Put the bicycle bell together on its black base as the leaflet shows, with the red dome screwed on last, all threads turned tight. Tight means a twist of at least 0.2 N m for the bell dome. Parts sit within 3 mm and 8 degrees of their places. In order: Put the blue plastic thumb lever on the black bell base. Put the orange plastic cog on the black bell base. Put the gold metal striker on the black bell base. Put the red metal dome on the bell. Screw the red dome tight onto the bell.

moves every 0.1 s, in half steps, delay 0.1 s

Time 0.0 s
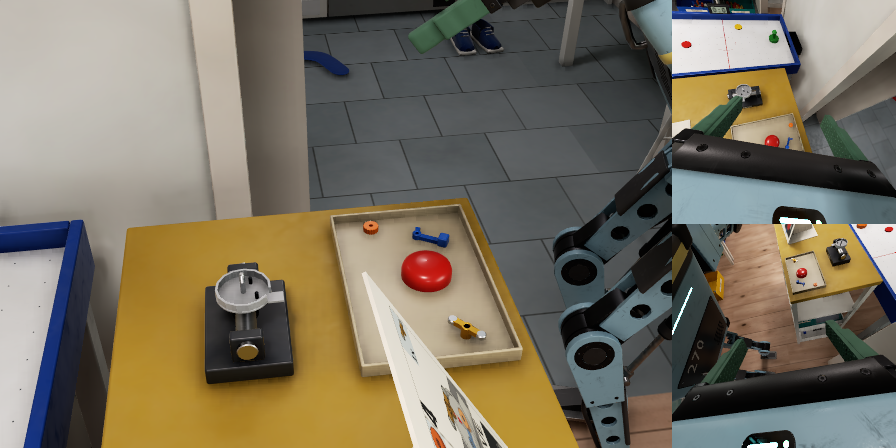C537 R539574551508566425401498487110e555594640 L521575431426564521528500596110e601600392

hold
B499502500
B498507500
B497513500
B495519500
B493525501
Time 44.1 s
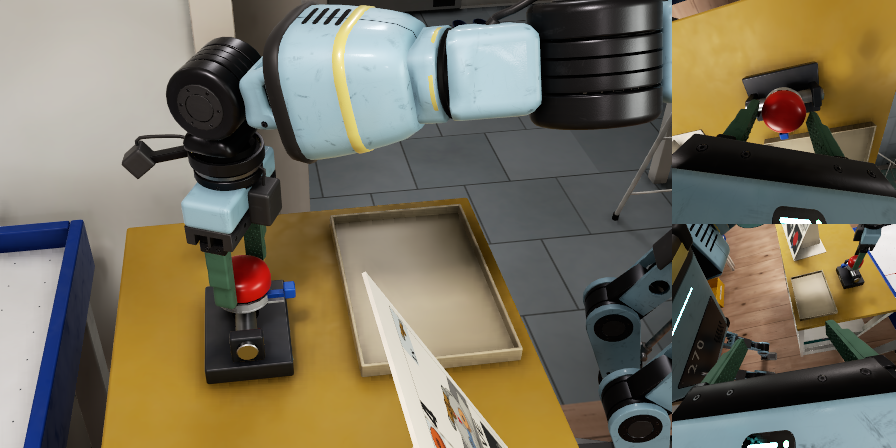C537 R545574512509566425401498487110e561594601 L475637410500600500522500598067e548567391

L500500500500396500500
L500500500499396499500
L500500500499396499500e498496504
L500500500500396500500
L501500499500396500500
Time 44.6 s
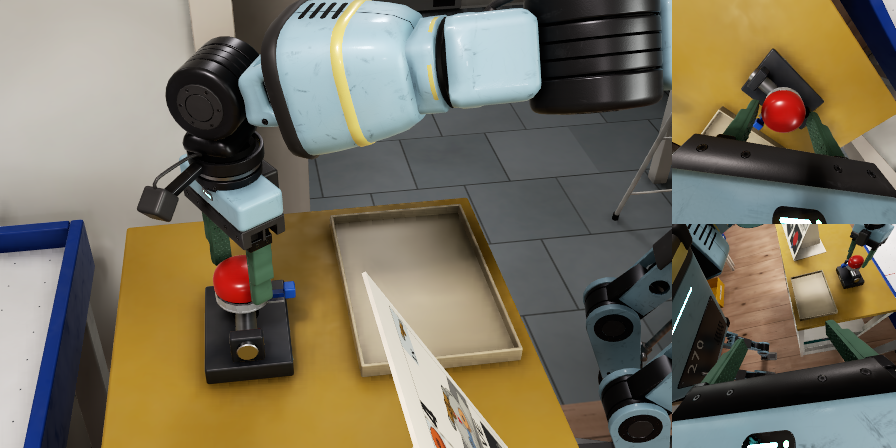C537 R545574512509566425401498487110e562594602 L475637410500600500432500573067e548565392

L500498500500398500500
L500500503499408499500e497498506
L499500501499426499500
L500502500500448500500
L500500500500470500500
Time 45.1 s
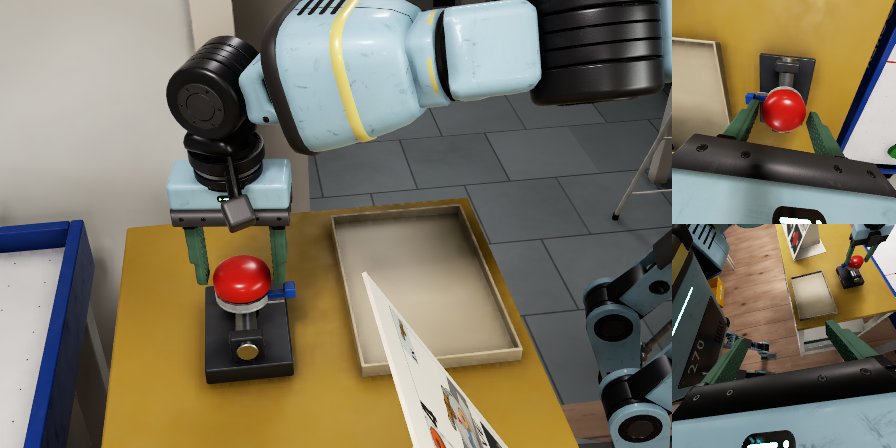C537 R545574512509566425401498487110e561594601 L475637410500600500400500496067e548564393

L501500499500486500500
hold
L500500500
L500500500500500500500
L500500500500500500460
L500500500500500500460
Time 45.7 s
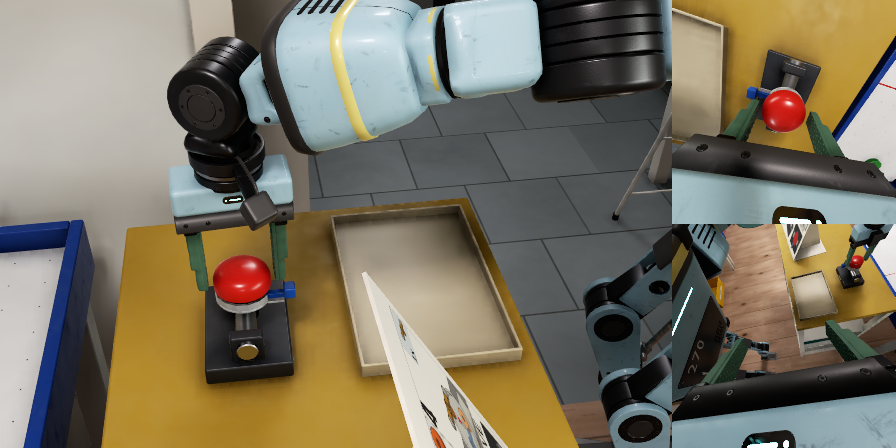C537 R545574512509566425401498487110e561594601 L475637410500600500402500481067e548563393

L500500500500500500460
L500500500500500500490
L500500500500524500490
L500500500500568500490
L500500500500598500500
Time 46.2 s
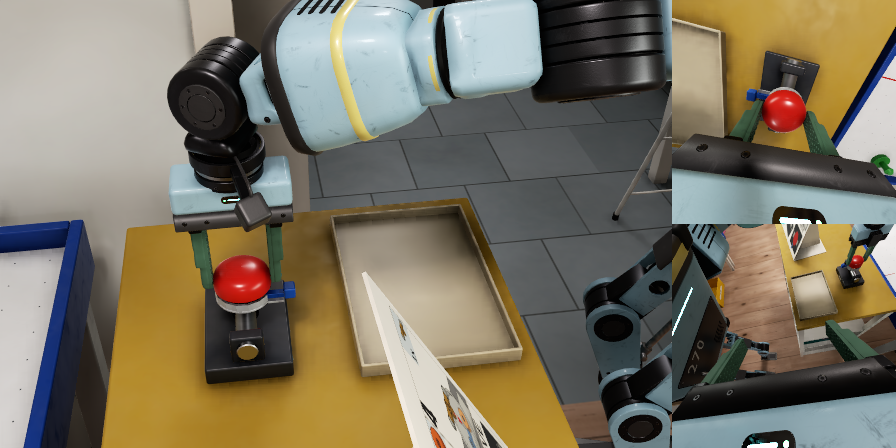C537 R545574512509566425401498487110e561594601 L475637410500600500400500495057e548563393

L500500500500608500500e502514493
L500500500500610500500
L500500500501610501500
L500500500501610501500
L499500501500610500500
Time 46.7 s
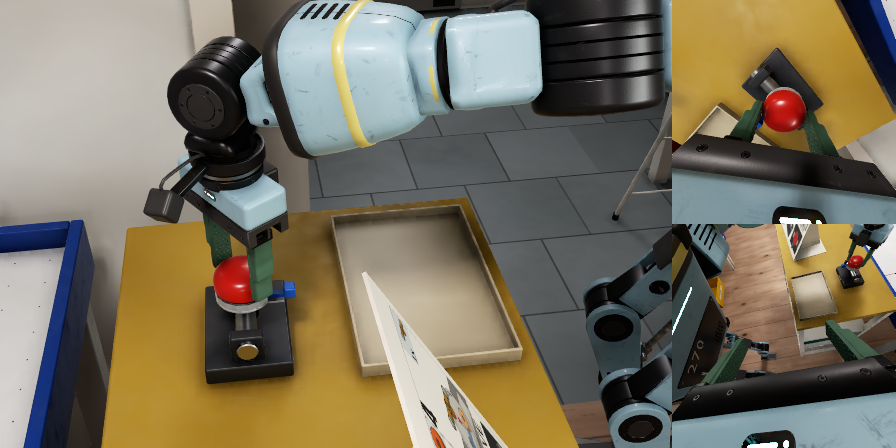C537 R545574512509566425401498487110e562594602 L475637410500600500442500582057e548565391

L499500501501608501500e500512494
L499500501503608500500
L500500500501610499500
L500500500503610500500
L499500501503610500500e503510494
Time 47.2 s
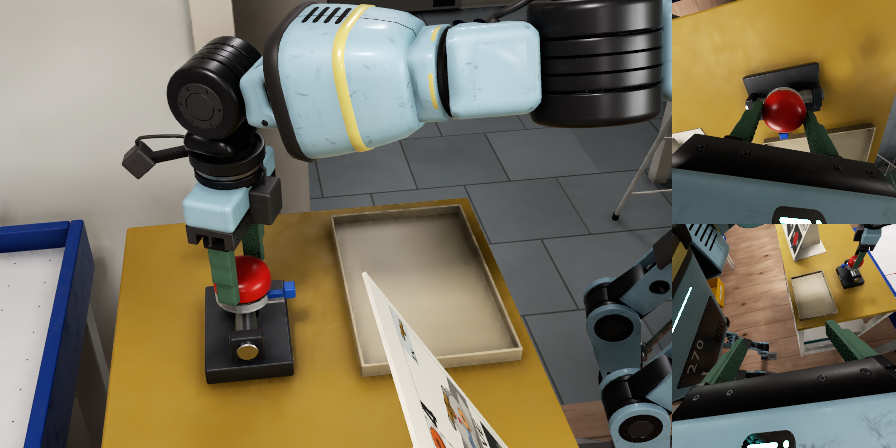C537 R545574512509566425401498487110e562594602 L475637410500600499539500592057e548567391

L499500501503610500500
L499500501503610500500
L500500500501610499500e500510497
L500500500501610499500
L500500500501608499500
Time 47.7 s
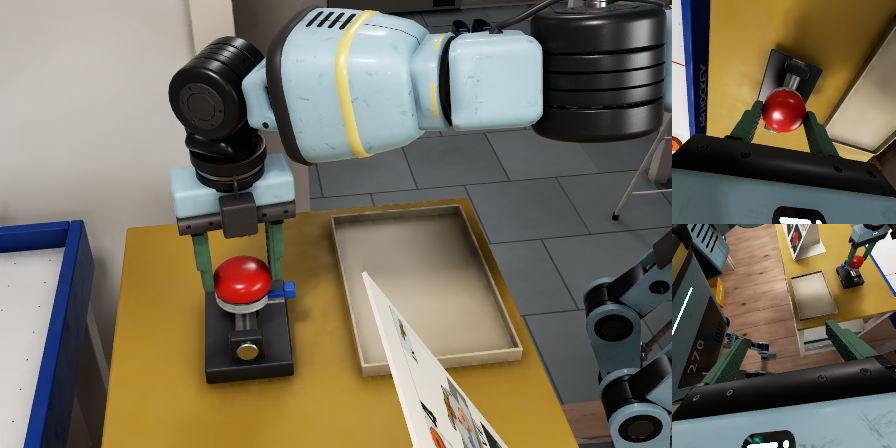C537 R546574512509566425401498487110e562594602 L475637410499600500599501515057e549569390

L500500500501608499500
L500500500501610499500e497510500
L500500500501610499500
L500500500500610500500
L500498500500610500500e497508500
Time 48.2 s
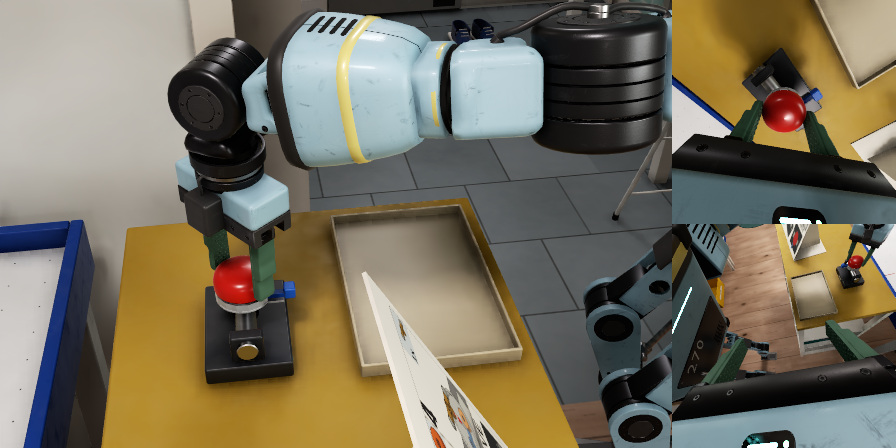C537 R545574512509566425401498487110e562594602 L475637410500600501564501424057e549570389

L500498500500610500500
L500498500500586500500
L500498500500542500500
hold
hold
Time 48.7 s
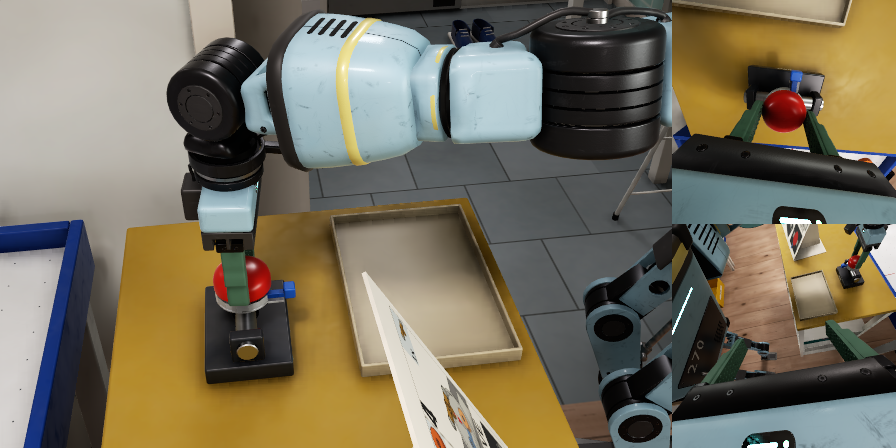C537 R545574512509566425401498487110e562594602 L475637410500600501500501400057e549571389

hold
hold
hold
L500496500
hold
hold
L500496500500500500510
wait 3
L500502500500476500500
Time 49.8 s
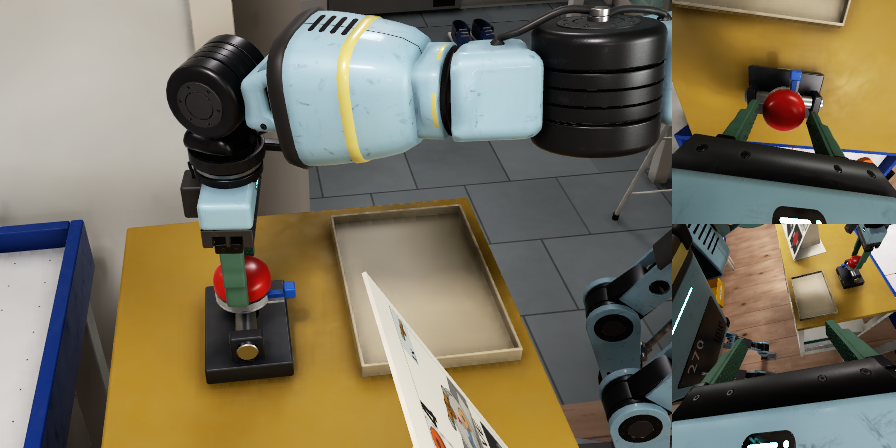C537 R546574512509566425401498487110e562594601 L475636410500600501500501400067e549571389

L500502500500436500500
L500500500499408499500e501500501
L500500500499398499500
L500500500500396500500
L500498500500396500500
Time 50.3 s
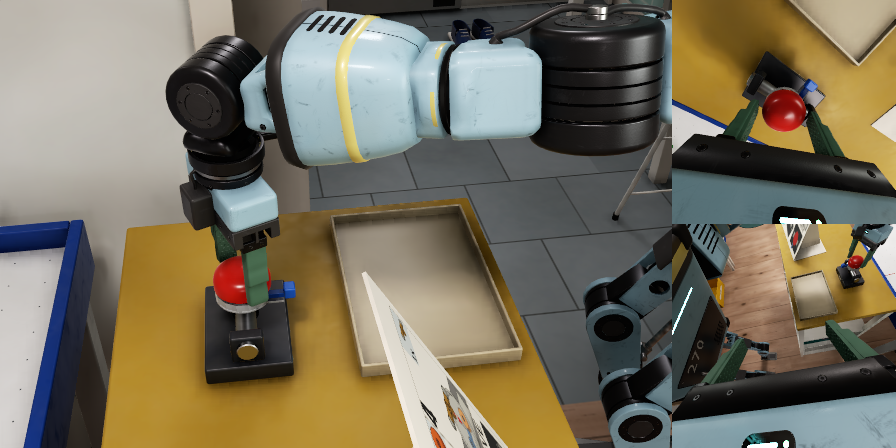C537 R545574512509566425401498487110e562594602 L475637410500600500557500418067e549571389

L500500500500396500500e500498500
L500502500500396500500
L500502500500396500500
L500498500500398500500e499496501
L500498500499398499500
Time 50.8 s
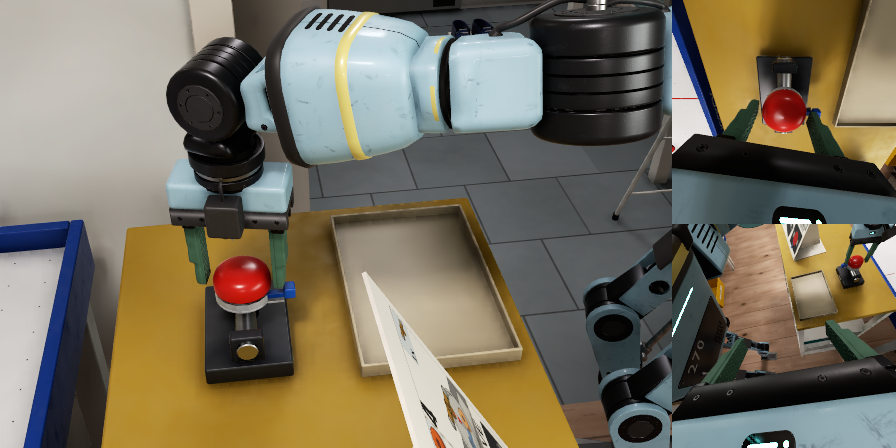C537 R545574512509566425401498487110e561594601 L475637410500600501600500500067e549569390

L500500500499396499500
L500502500500396500500e500496500
L500500500499396501500
L501500499500396500500
L500498500500398500500e499496501
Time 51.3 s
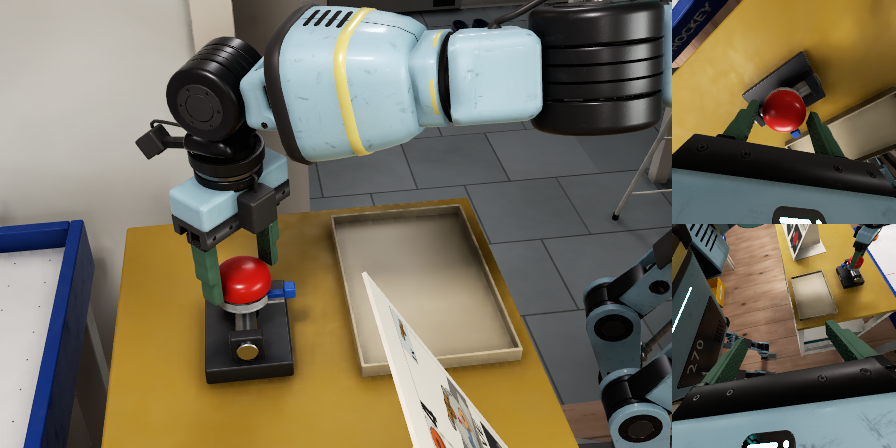C537 R545574512509566425401498487110e562594602 L475637410500600500557500582067e549568390

L500500500499396499500
L500500500499396499500
L500498500500396500500e497494503
L500500500500396500500
L500502500500398500500
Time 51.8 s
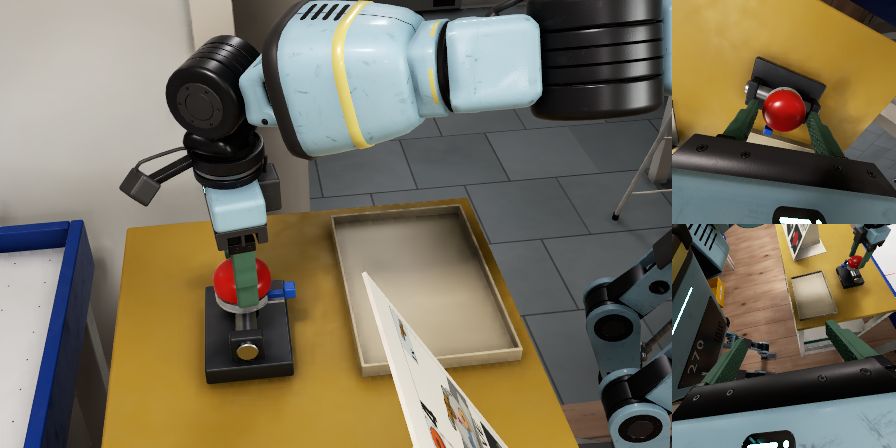C537 R545574512509566425401498487110e562594601 L475636410500600500465500594067e548566391

L499500501500398500500e498492504
L501498501499396499500
L500500500499396499500e498496504
L500500500500406500500
L501502499500426500500
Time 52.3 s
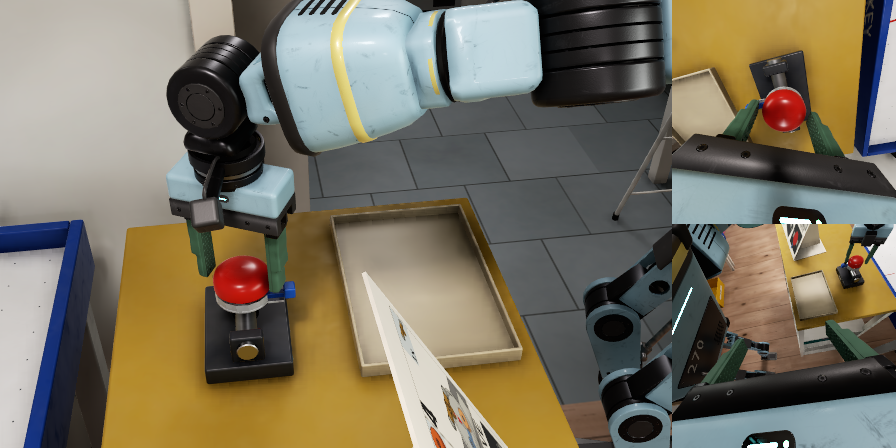C537 R545574512509566425401498487110e561594602 L475636410500600500403500524067e548564392

L500498500500450500500
L500500500499470499500
L500500500499486499500
L500500500500494500500
L500500500
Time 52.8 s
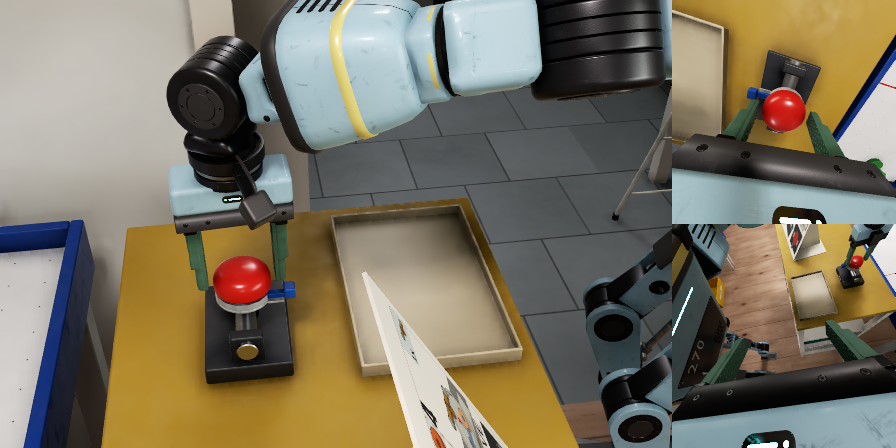C537 R545574512509566425401498487110e561594601 L475637410500600500402500482067e548563393

hold
L500500500500502500460
L500500500500502500460
L500500500500500500460
L500500500500500500490
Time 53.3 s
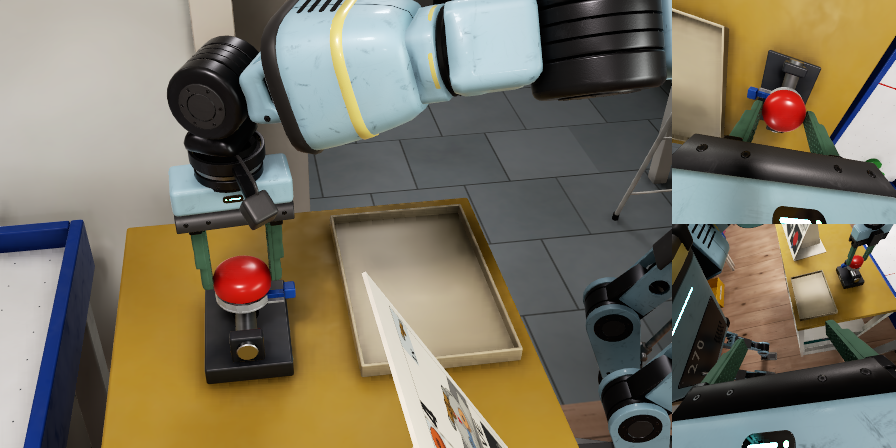C537 R545574512509566425401498487110e561594601 L475637410500600500402500481057e548563393

L500500500500524500490
L500500500500568500490e500512494
L500500500500598500500
L500500500501608501500
L500500500501610501500
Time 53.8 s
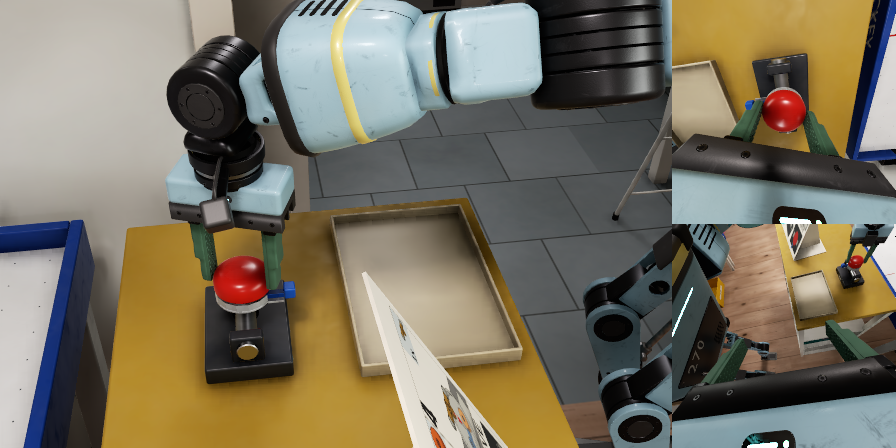C537 R545574512509566425401498487110e561594601 L475637410500600500406500533057e548564392

L500500500500610500500
L500500500501608501500e503512492
L500500500501608501500
L500500500503610500500
L500500500503610500500
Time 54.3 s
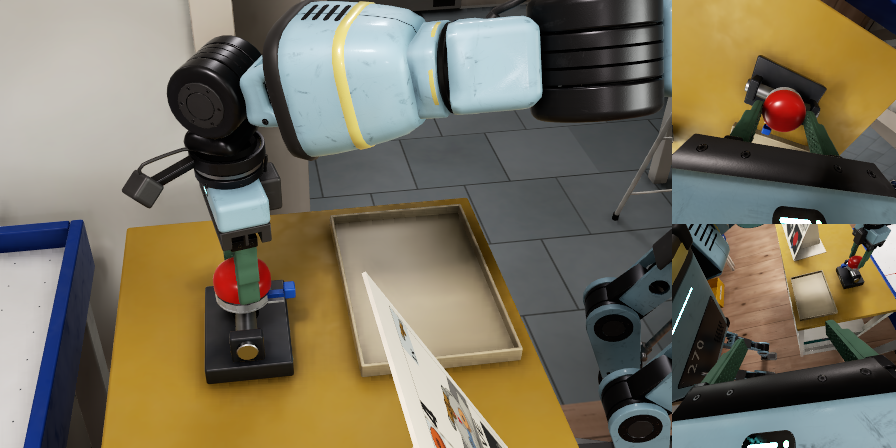C537 R545574512509566425401498487110e562594601 L475637410500600500479500598057e548566391

L500500500503610500500e500514494
L500500500503610500500
L500500500503610500500
L500500500501610499500
L500500500501610499500e500510497
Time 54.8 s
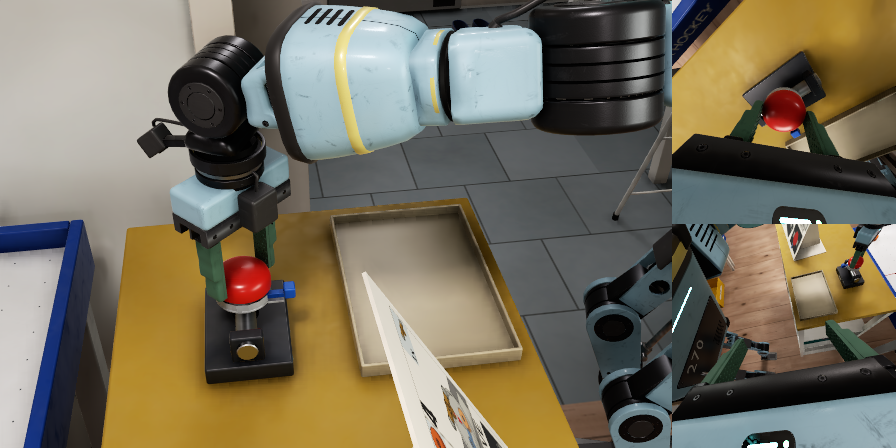C537 R546574512509566425401498487110e562594602 L475637410499600500572501569057e549568390

L500500500501610499500
L500498500501610499500
L500498500501608499500
L500498500501608499500e501508499
L500498500500610500500
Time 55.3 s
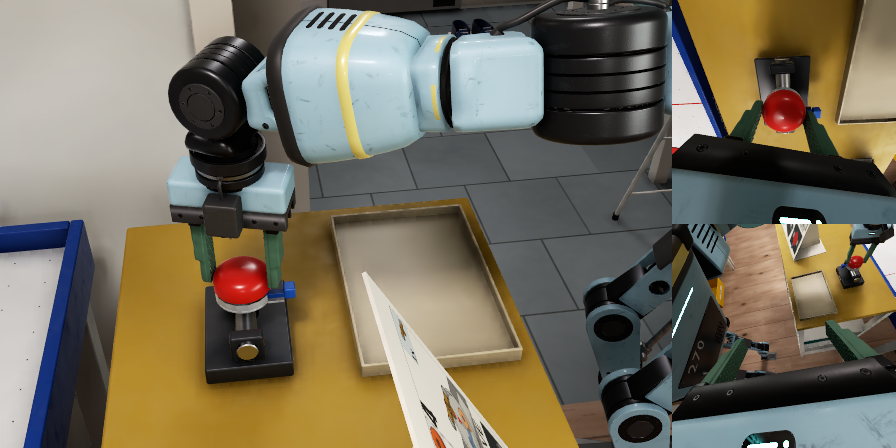C537 R545574512509566425401498487110e561594601 L475637410499600500597501475057e549569389

L500498500500610500500
L500498500500610500500e496508501
L500498500500610500500
L500498500500610500500
L500498500500586500500
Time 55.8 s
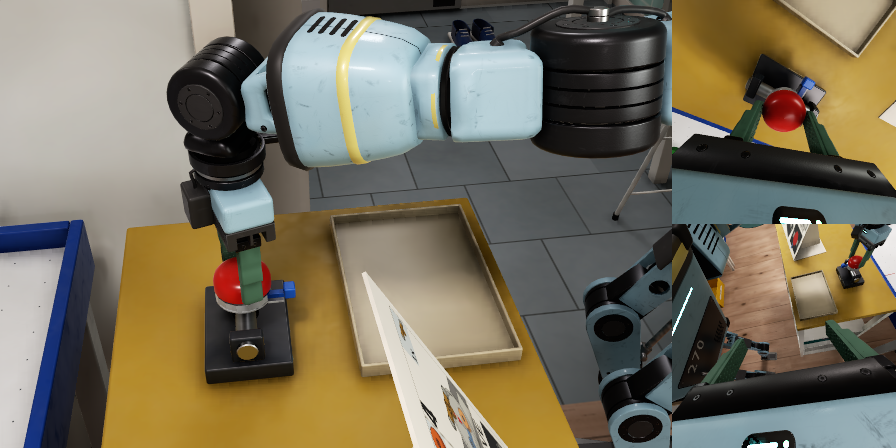C537 R545574512509566425401498487110e561594601 L475637410500600500529500404057e549571389

L500498500500542500500
hold
hold
L500498500500500500510
hold
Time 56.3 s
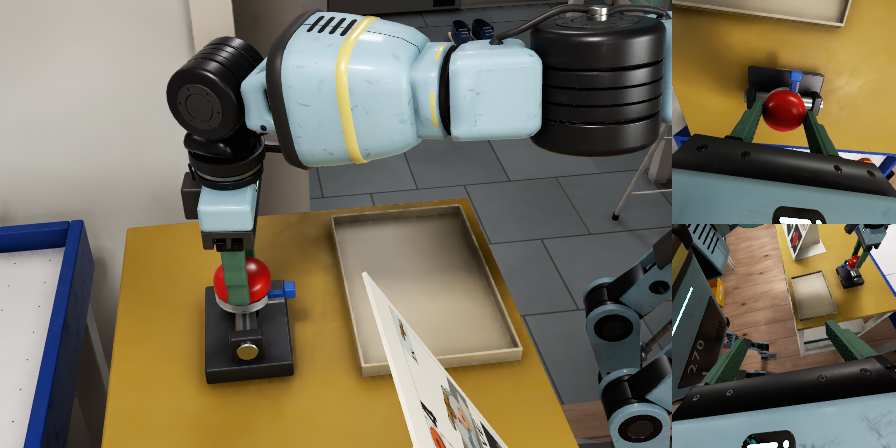C537 R545574512509566425401498487110e561594601 L475637410500600500500500400057e549571389

hold
hold
L500502500500492500500
L500502500500458500500e497506500
L500500500500420500500
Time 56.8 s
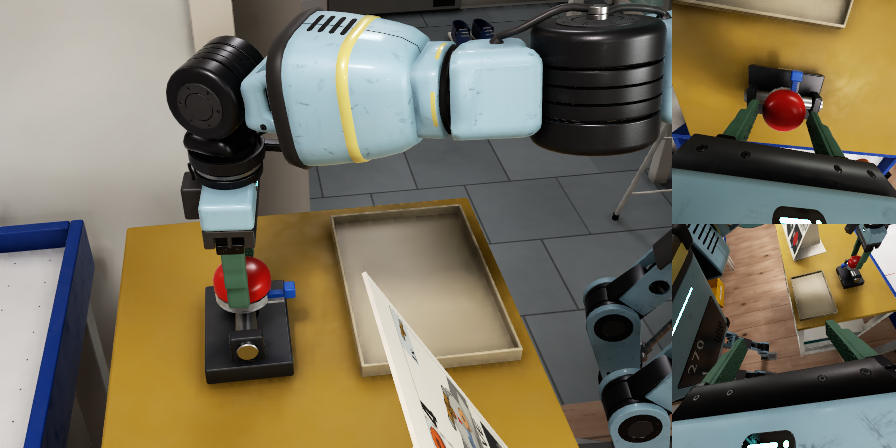C537 R545574512509566425401498487110e561594601 L475637410500600500507500400067e549571389

L500500500500400500500
L500500500500396500500e500496500
L500500500499396499500
L500500500499396499500
L500498500500396500500e500496500
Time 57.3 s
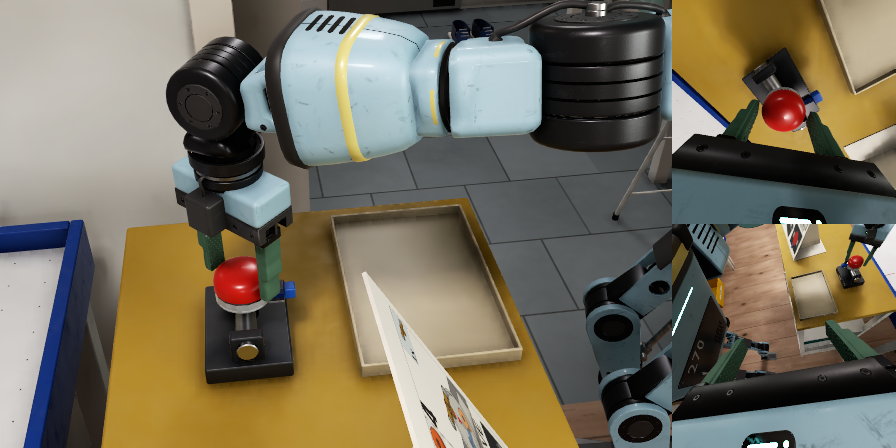C537 R545574512509566425401498487110e561594601 L475637410500600500584500445067e549570389

L500500500500396500500
L500500500500396500500
L499500501499398501500e500498500
L500500500499398501500
L501500499500396500500
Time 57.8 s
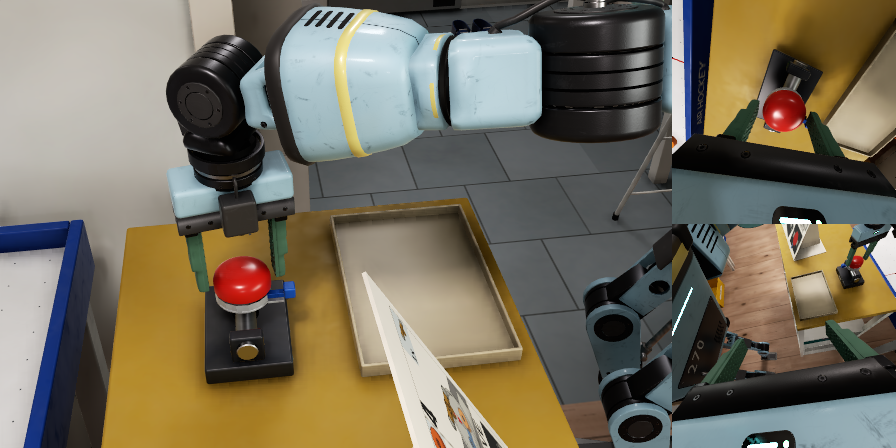C537 R545574512509566425401498487110e561594601 L475637410500600500593500537067e549569390

L500500500500396500500
L500500500500398500500e497496503
L500500500500398500500
L501500499500396500500
L500500500499396499500e497496506
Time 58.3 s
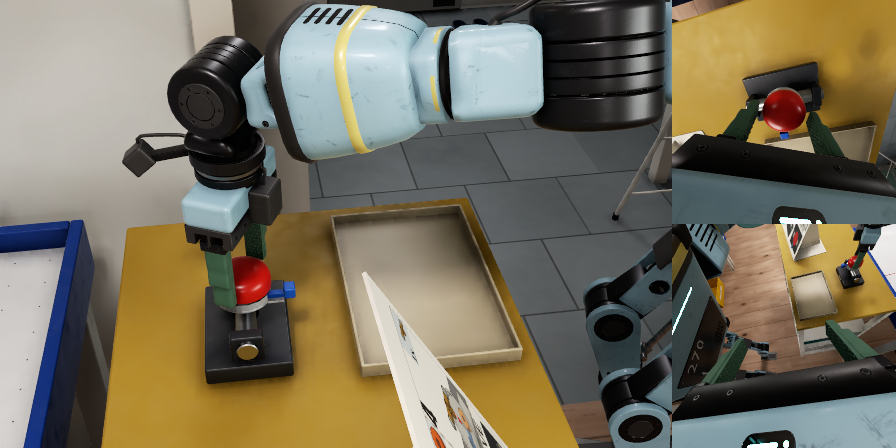C537 R545574512509566425401498487110e562594602 L475637410500600500522500598067e549567390

L500500500499396499500
L500502500500396500500
L500498500500396500500
L500498500500396500500e501494501
L499500501500398500500
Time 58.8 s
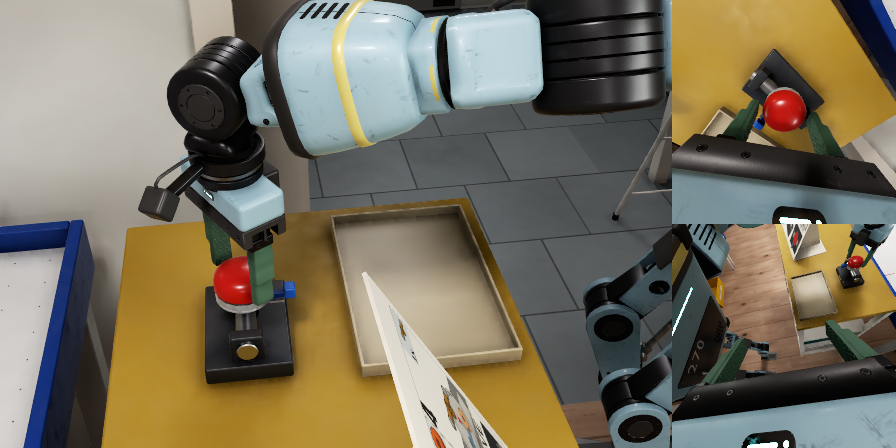C537 R545574512509566425401498487110e561594601 L475636410500600500432500573067e548565391

L500502500499398499500
L500500500499400499500e500492506
L500498500500416500500
L500500500500436500500
L500500500500460500500
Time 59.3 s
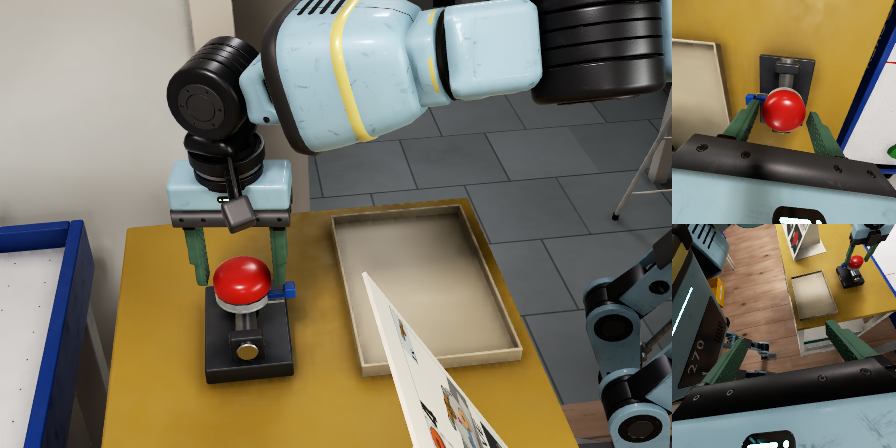C537 R545574512509566425401498487110e561594602 L475637410500600500400500496067e548563392

L500502500500478500500
hold
L500500500500498500500
hold
L500498500500500500460
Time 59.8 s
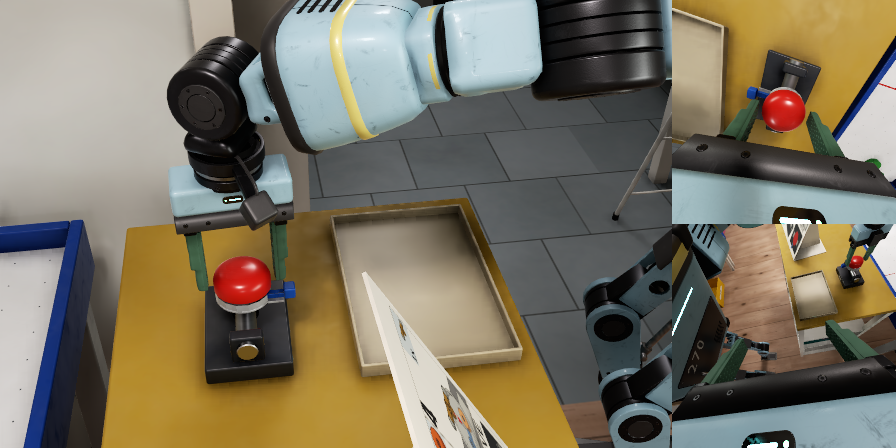C537 R545574512509566425401498487110e561594601 L475637410500600500402500481067e548563393

L500498500500500500460
L500500500500500500460
L500500500500500500490
L500500500500524500490e503508494
L500500500500568500490
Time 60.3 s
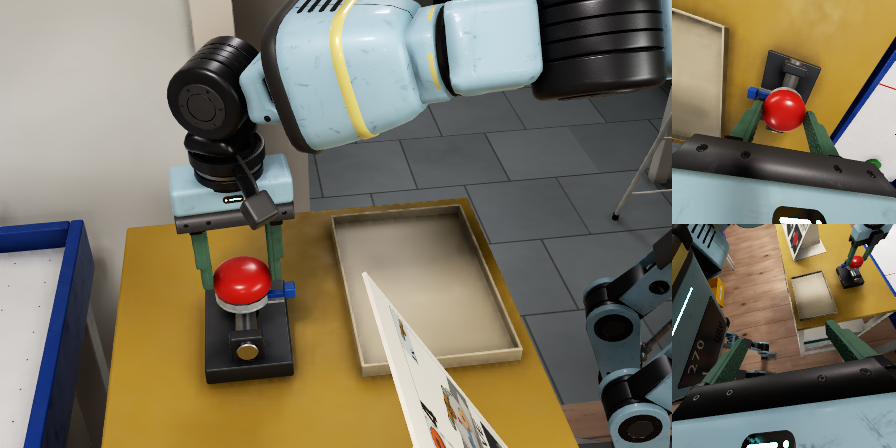C537 R545574512509566425401498487110e561594601 L475637410500600500402500483057e548562393

L500500500500600500500
L500500500501608501500
L500500500501608501500e500514492
L500500500500610500500
L500500500501610501500
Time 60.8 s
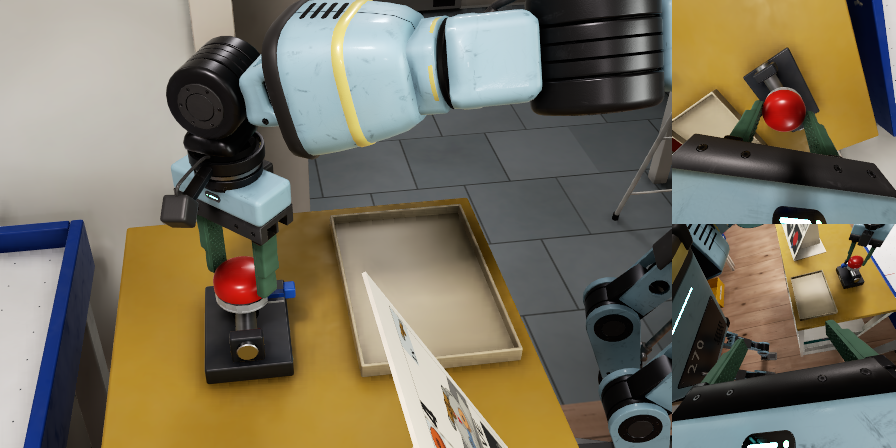C537 R545574512509566425401498487110e562594601 L475637410500600500426500568057e548565392

L500500500501610501500
L500500500501610501500
L500500500501610501500e502510493
L500500500503608500500
L500500500501608499500
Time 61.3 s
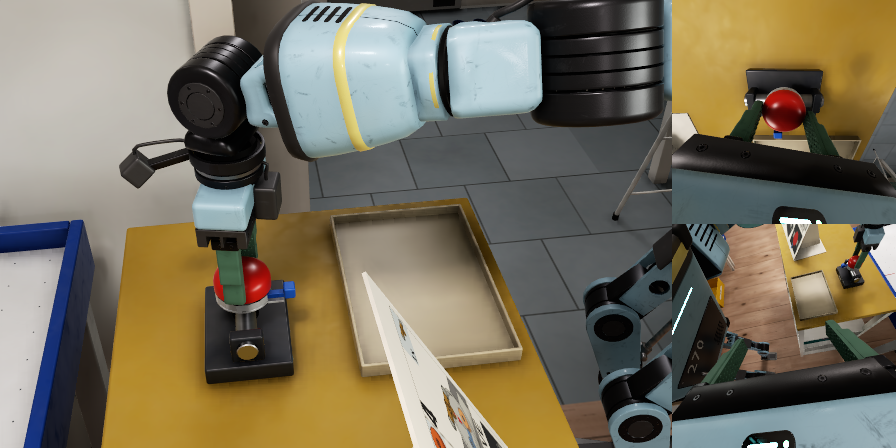C537 R545574512509566425401498487110e562594602 L475637410500600500520500598057e548567391

L500498500501610499500e500512497
L500498500503610500500
L500498500503610500500
L500498500501610499500
L500498500501610499500
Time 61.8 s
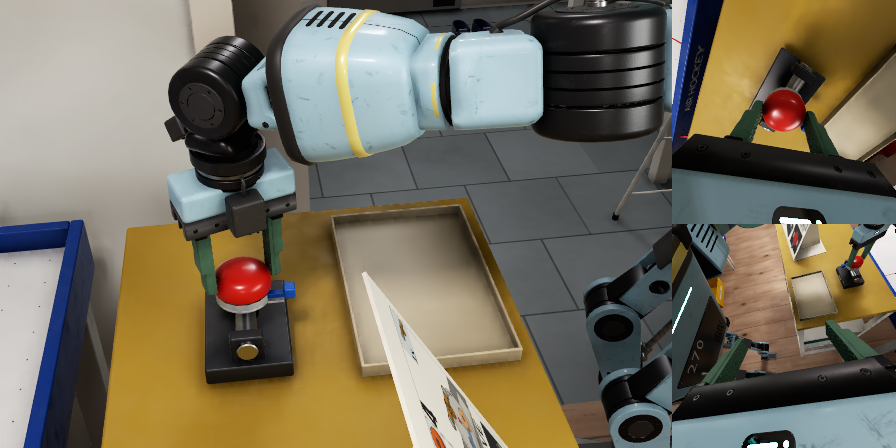C537 R545574512509566425401498487110e562594602 L475637410499600500594501535057e549569390

L500498500501610499500e499510499
L500498500501608499500
L500498500500608500500
L500498500500610500500
L500498500499610499500e497508503
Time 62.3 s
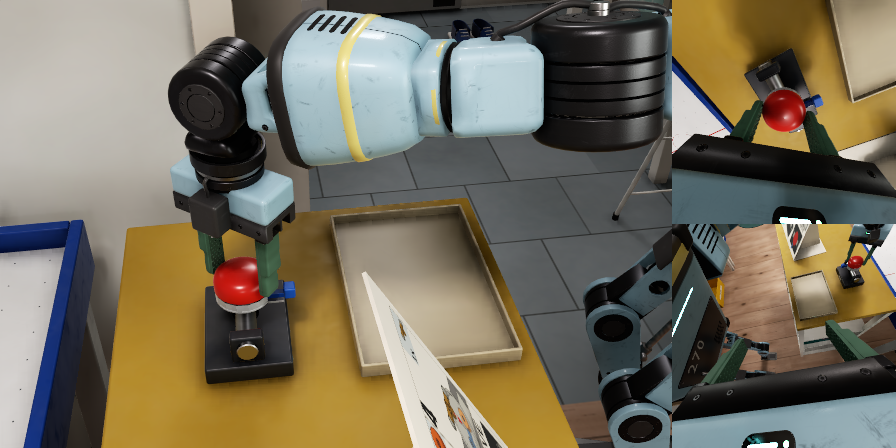C537 R545574512509566425401498487110e561594601 L475637410500600501579501439057e549570389

L500498500500610500500
L500498500500610500500
L500498500500586500500
L500498500500542500500
hold
